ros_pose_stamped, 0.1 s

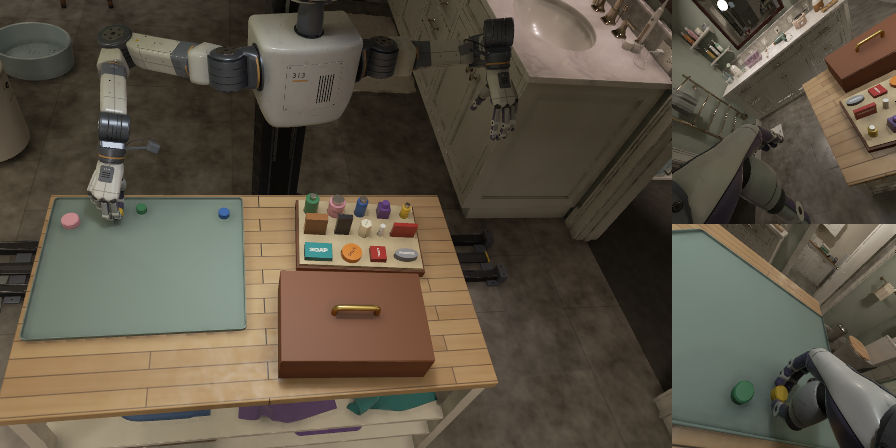R 273 -560 21, 0 0 -100, 90 -43 0, 16, tips 15 31 124, 24 63 125, 6 62 125, -10 40 64, -21 39 58. L 400 391 299, 0 0 -100, -100 0 0, 96, tips 15 12 123, 21 -106 124, 4 -106 125, -13 -107 122, -28 -104 102. Base. Camera 1244 -475 1153, -55 32 -77, 33 93 15
right_pose: {position: {x: 0.2734, y: -0.5600, z: 0.0209}, orientation: {x: 0.844, y: 0.536, z: 0.002, w: 0.001}}
right_gripper: {position: 0.0165}
right_thumb: {thumb_x: 0.0154, thumb_y: 0.0312, thumb_z: 0.1239}
right_index: {index_x: 0.0238, index_y: 0.0628, index_z: 0.1252}
right_middle: {middle_x: 0.0058, middle_y: 0.0624, middle_z: 0.1251}
right_ring: {ring_x: -0.0101, ring_y: 0.0404, ring_z: 0.0638}
right_little: {little_x: -0.0212, little_y: 0.0392, little_z: 0.0577}
left_pose: {position: {x: 0.3999, y: 0.3912, z: 0.2989}, orientation: {x: 0.707, y: -0.707, z: 0.000, w: 0.001}}
left_gripper: {position: 0.0960}
left_thumb: {thumb_x: 0.0151, thumb_y: 0.0120, thumb_z: 0.1231}
left_index: {index_x: 0.0211, index_y: -0.1057, index_z: 0.1242}
left_middle: {middle_x: 0.0040, middle_y: -0.1062, middle_z: 0.1253}
left_ring: {ring_x: -0.0125, ring_y: -0.1069, ring_z: 0.1215}
left_little: {little_x: -0.0281, little_y: -0.1044, little_z: 0.1022}
base: {forward: 0.0000, left: 0.0000, turn_left: 0.000}

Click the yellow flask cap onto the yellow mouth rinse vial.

right_pose: {position: {x: 0.2734, y: -0.5602, z: 0.0205}, orientation: {x: 0.844, y: 0.536, z: 0.002, w: 0.001}}
right_gripper: {position: 0.0008}
right_thumb: {thumb_x: 0.0170, thumb_y: 0.0485, thumb_z: 0.1182}
right_index: {index_x: 0.0218, index_y: 0.0528, index_z: 0.1222}
right_middle: {middle_x: 0.0058, middle_y: 0.0524, middle_z: 0.1212}
right_ring: {ring_x: -0.0101, ring_y: 0.0404, ring_z: 0.0608}
right_little: {little_x: -0.0202, little_y: 0.0392, little_z: 0.0547}
left_pose: {position: {x: 0.4002, y: 0.3911, z: 0.2988}, orientation: {x: 0.707, y: -0.707, z: 0.000, w: 0.001}}
